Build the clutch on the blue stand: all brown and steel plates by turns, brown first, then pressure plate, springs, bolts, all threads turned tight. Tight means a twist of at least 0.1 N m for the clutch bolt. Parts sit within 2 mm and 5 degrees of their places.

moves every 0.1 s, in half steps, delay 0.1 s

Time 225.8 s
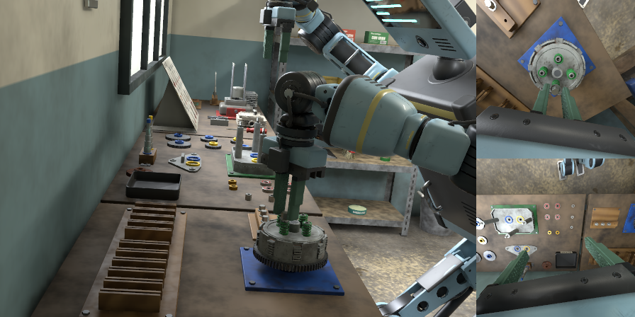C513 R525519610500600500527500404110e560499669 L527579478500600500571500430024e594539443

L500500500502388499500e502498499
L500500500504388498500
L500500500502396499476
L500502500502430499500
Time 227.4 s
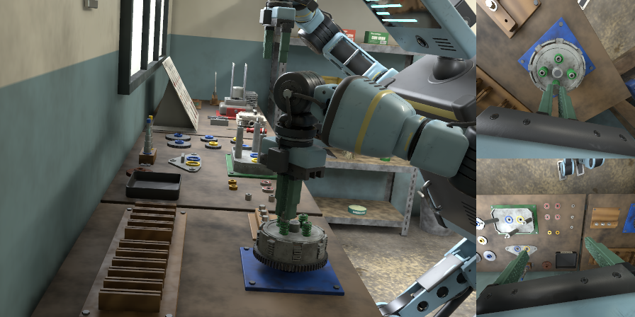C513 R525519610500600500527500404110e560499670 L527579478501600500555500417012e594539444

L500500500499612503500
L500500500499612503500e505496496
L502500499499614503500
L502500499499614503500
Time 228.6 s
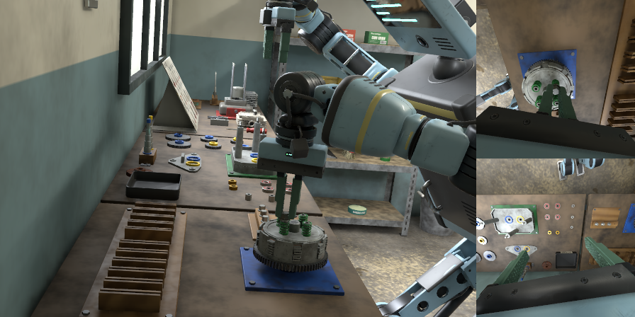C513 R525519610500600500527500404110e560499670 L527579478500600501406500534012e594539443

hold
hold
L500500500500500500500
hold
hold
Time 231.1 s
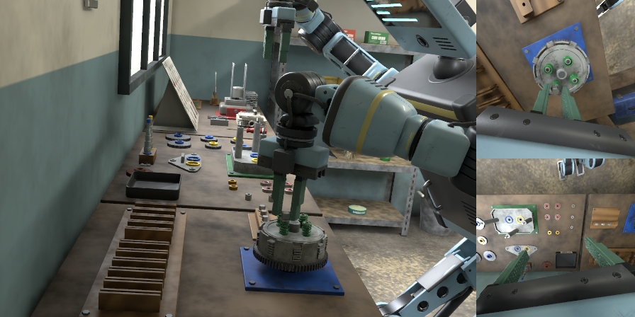C513 R525519610500600500527500404110e560499670 L527579478499600500589501455024e594539443

L500500500501388497500
L500500500502394499476
L500500500502430499500
L502500499500470500500
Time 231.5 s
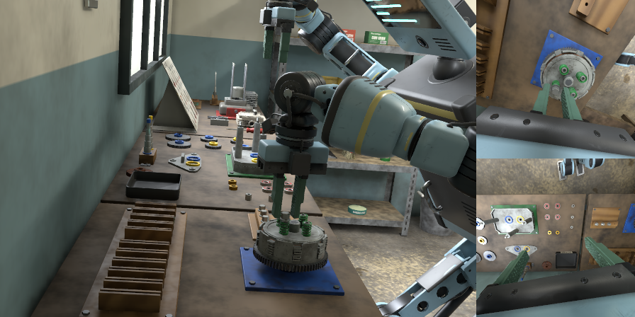C513 R525519610500600500527500404110e560499670 L527579478500600500595500530017e594539444

L500500500500490500500
L500500500500502500500
L500500500500544500500e502494499
L500500500498588501500
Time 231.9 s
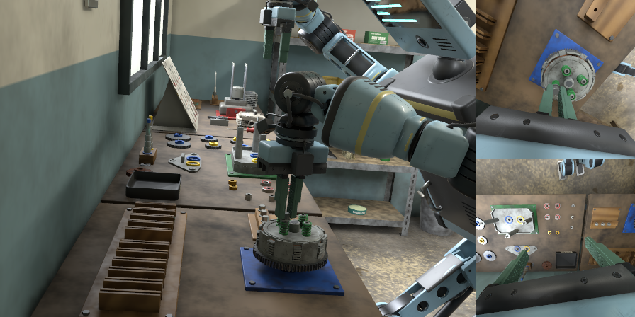C513 R525519610500600500527500404110e560499670 L527579478500600500595500533012e594540444

L500500500499608503500
L500500500499612503500e500500500
L500500500499614503500
L500500500499614503500
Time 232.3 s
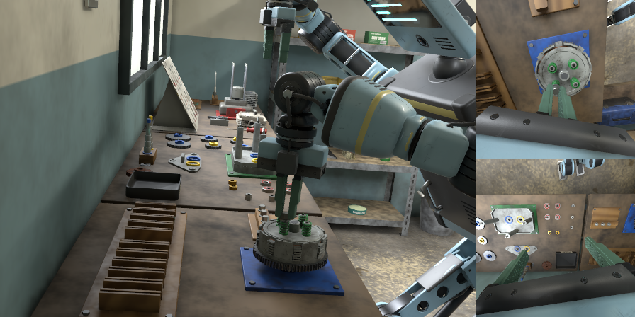C513 R525519610500600500527500404110e560499670 L527579478500600500590500456012e594539444

L500500500497614503500e503496497
L500500500497614503500
L500500500499614503500
L500500500498614501500e504498498
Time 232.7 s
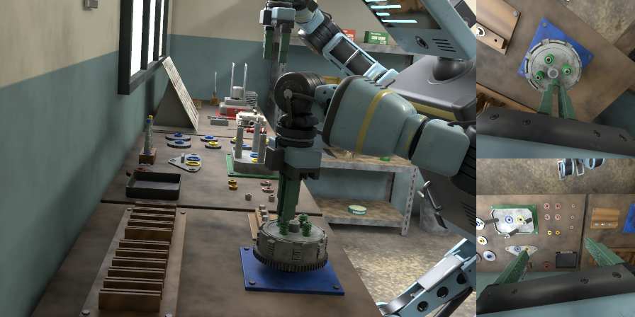C513 R525519611500600500527500404110e560500669 L527579478500600500527500404012e594539443

L500500500499612503500
L500500500499612503500
L500500500498614501500e504498498
L500500500498614501500
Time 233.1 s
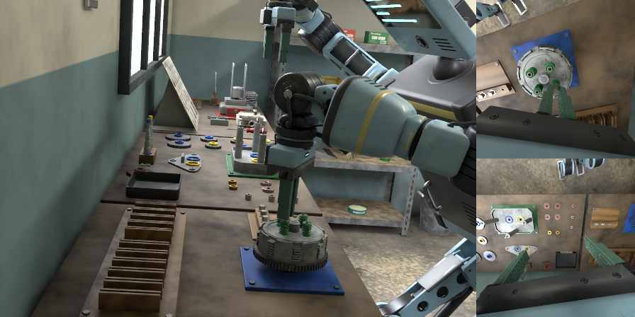C513 R525519610500600500527500404110e560499670 L527579478500600501447501415012e594539443

L500500500499614503500
L500500500497614503500e500498500
L500500500497614503500
L500500500499614503500
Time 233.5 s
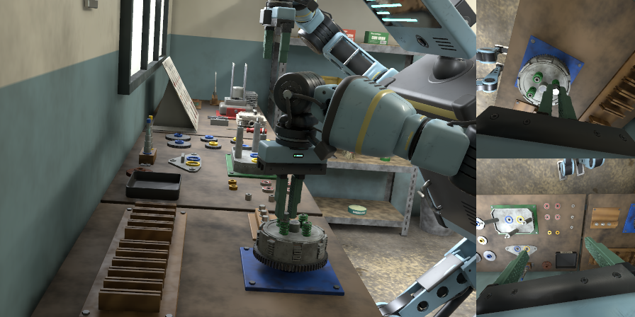C513 R525519610500600500527500404110e560499670 L527579478500600500401500483012e594539444

L500500500499614503500e503498497
L500500500499606503500
L500500500499566503500
L500500500499524503500
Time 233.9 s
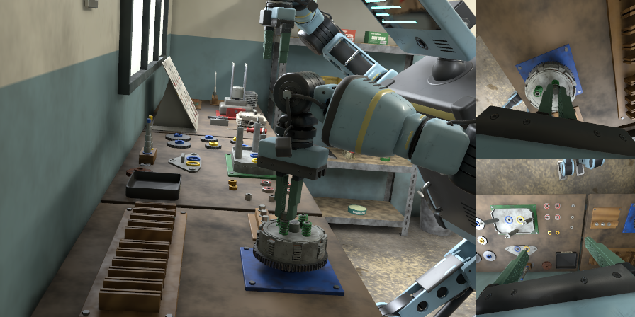C513 R525519610500600500527500404110e560500669 L527579478501600501418500557012e594538443

hold
hold
L500500500500498500512
L500500500500490500500
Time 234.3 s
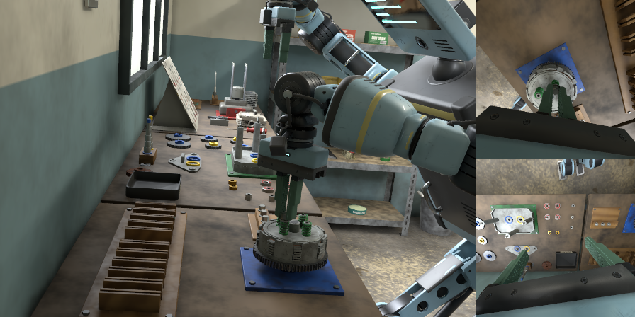C513 R525519610500600500527500404110e560500669 L527579478500600500420500561012e594539443

L500500500500452500500
L500500500502412499500
L500500500502392499500e502496499
L500500500502388499500
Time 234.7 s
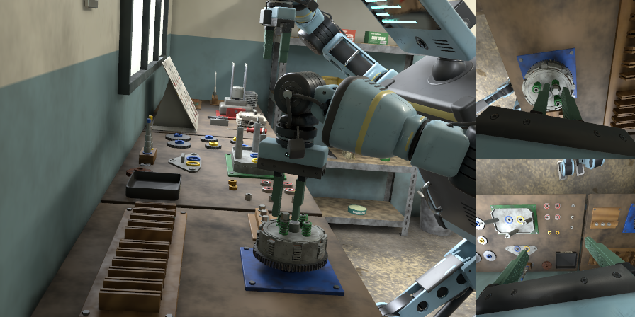C513 R525519610500600500527500404110e560500669 L527579478500600501402500521024e594539443

L500500500502388499500
L500502500501388497500
L500500500501388497500e502496499
L500500500502390499500
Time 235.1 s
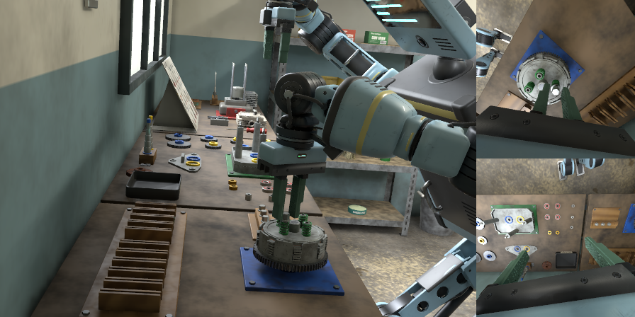C513 R525519610500600500527500404110e560499670 L527579478500600500418500442024e594539443

L500498500502390499500
L500500500501388497500
L500500500501388497500e502498499
L500500500502388499500
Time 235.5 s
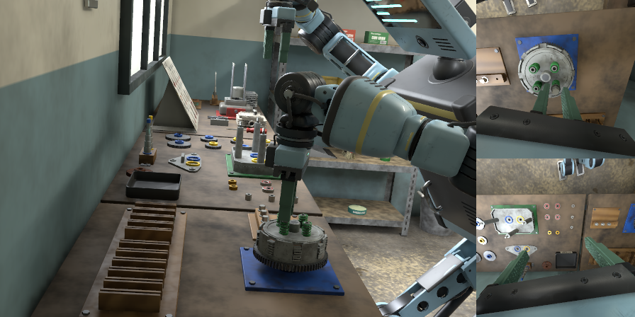C513 R525519610500600500527500404110e560499670 L527579478500600500477500403024e594539443

L500500500502388499500
L500500500502388499500
L500500500502388499500e500498500
L500500500502388499500
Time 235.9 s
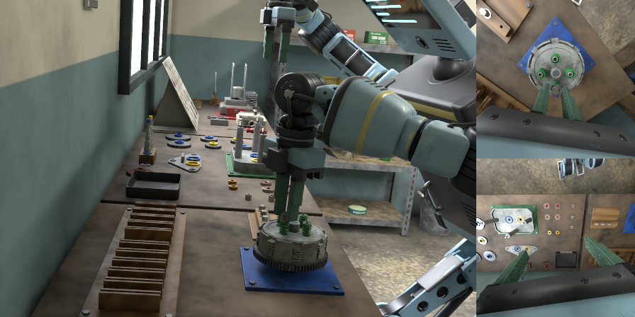C513 R525519610500600500527500404110e560500669 L527579478500600500564500423024e594539443

L500500500502388499500
L500502500502390499500e500500500
L500500500502390499500
L500500500502396499476
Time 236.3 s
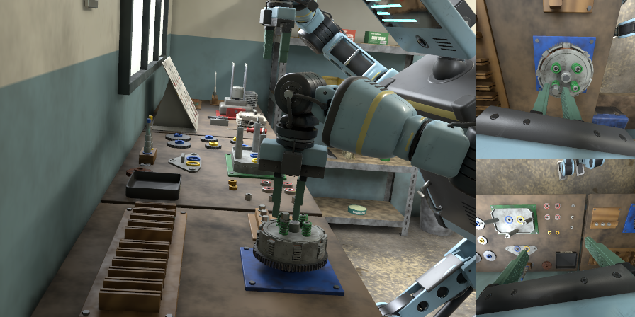C513 R525519610500600500527500404110e560499670 L527579478500600500600500494024e594539443

L500500500502430499500
L500500500502468499500
L500500500500488500500
L500500500500502500500
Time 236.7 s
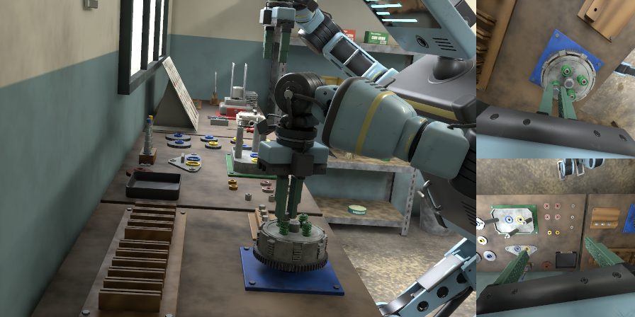C513 R525519610500600500527500404110e560499670 L527579478500600500593500537012e594540443

L500500500500544500500e500492500
L500500500498588501500
L500500500498610501500
L500500500498614501500
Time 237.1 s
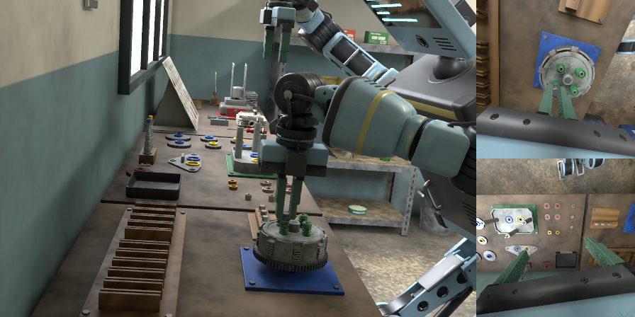C513 R525519610500600500527500404110e560499670 L527579478500600500600500506012e594539443

L500500500499614503500e500498500
L500500500497614503500
L500500500497614503500
L500500500499614503500e503496497
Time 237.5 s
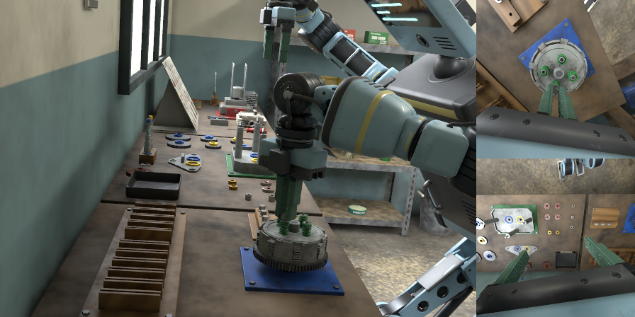C513 R525519610500600500527500404110e560499670 L527579478500600500564500423012e594539444

L500500500499612503500
L500500500499612503500
L500500500499614503500e502498499
L500500500499614503500
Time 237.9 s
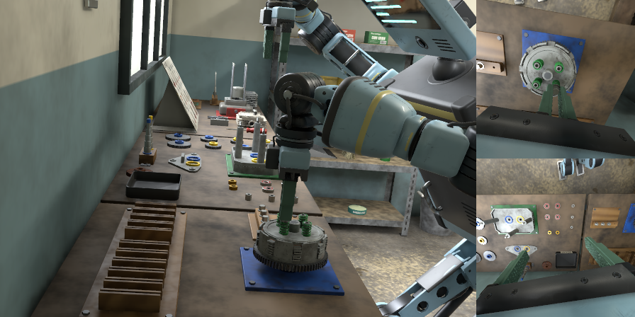C513 R525519610500600500527500404110e560500669 L527579478500600500486500401012e594539443

L500500500499614503500
L500500500498614501500e500498500
L500500500498614501500
L500500500497612503500
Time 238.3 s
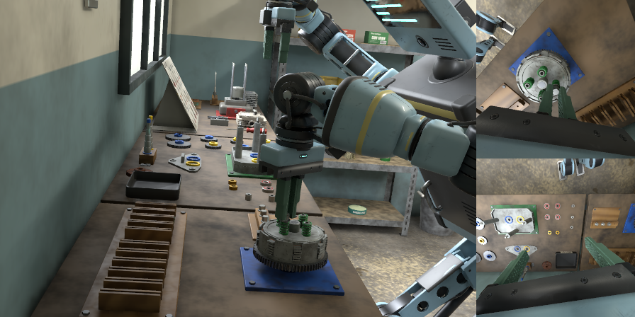C513 R525519610500600500527500404110e560499670 L527579478500600501417501445012e594539443

L500500500497614503500e500498500
L500500500499614503500
L500500500499614503500
L500500500499606503500e500496500
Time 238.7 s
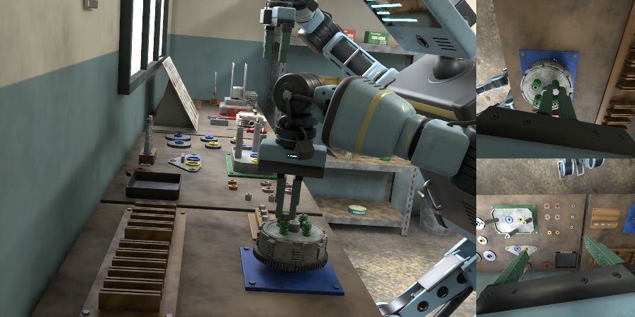C513 R525519610500600500527500404110e560499670 L527579478501600501403501525012e594539444

L500500500499566503500
L500500500499524503500
hold
hold
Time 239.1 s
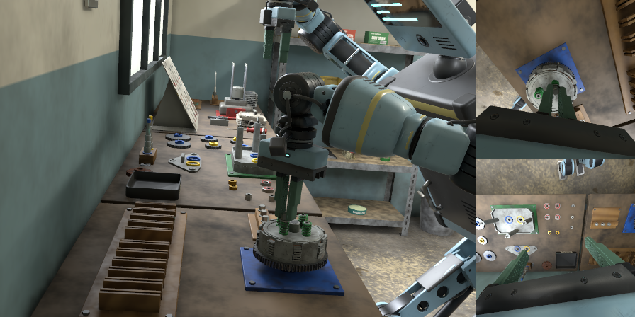C513 R525519610500600500527500404110e560499670 L527579478500600500420500561012e594538444

L500500500500498500512
L500500500500490500500
L500500500500452500500
L500500500500412500500
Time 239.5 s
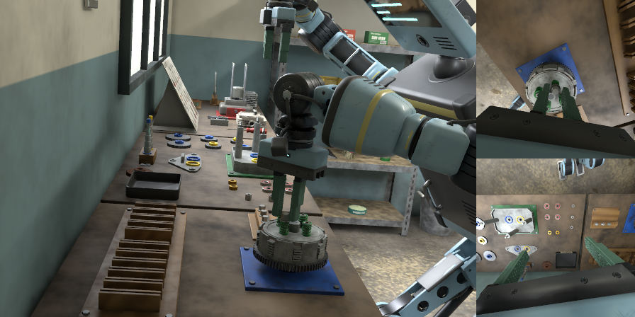C513 R525519610500600500527500404110e560499670 L527579478500600500416500555024e594538444

L500500500502392499500
L500500500502388499500e503498497
L499500498502388499500
L500498500502388499500
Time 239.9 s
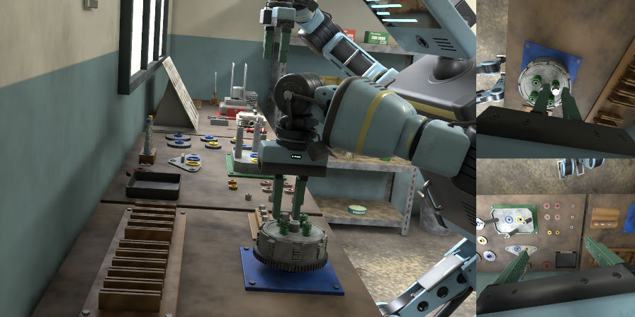C513 R525519610500600500527500404110e560499670 L527580478500600500402500480024e594539443

L500498500501390497500
L500500500501390497500e499496503
L500500500502388499500
L500500500502388499500
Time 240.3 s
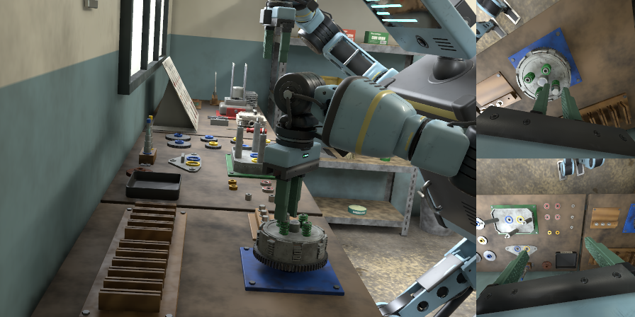C513 R525519610500600500527500404110e560499670 L527579478500600500448500415024e594539443

L500504500501388497500e500500500
L498500501502388499500
L500498500502388499500
L502500499502388499500
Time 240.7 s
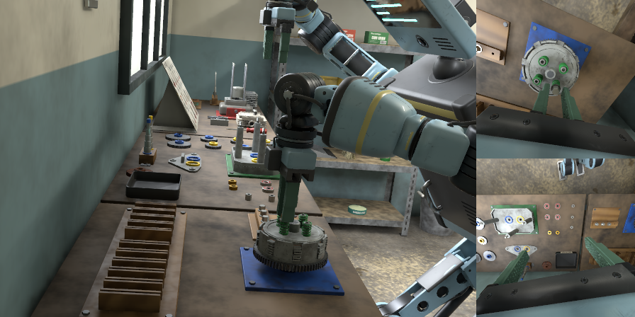C513 R525519610500600500527500404110e560499670 L527579478500600500528500404024e594539443

L500500500502388499500e498498501
L500500500502390499500
L500500500502390499500
L500500500504388498500e498500501
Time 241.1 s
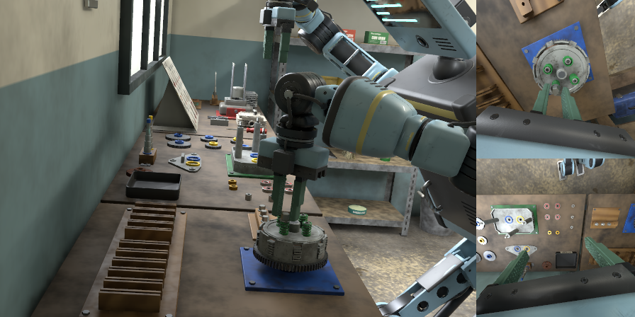C513 R525519610500600500527500404110e560499670 L527579478499600500584500446024e594539443

L500500500504388498500
L500500500501396497476
L500502500499430498500
L500500500500468500500
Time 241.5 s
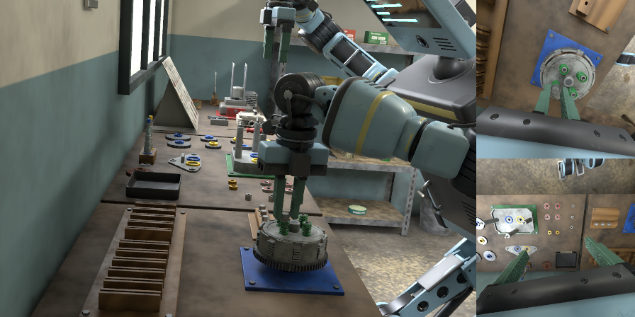C513 R525519610500600500527500404110e560499670 L527579478500600500597500523020e594540443

L500500500500490500500
L500500500500502500500
L500500500500544500500e500492500
L500500500499588503500
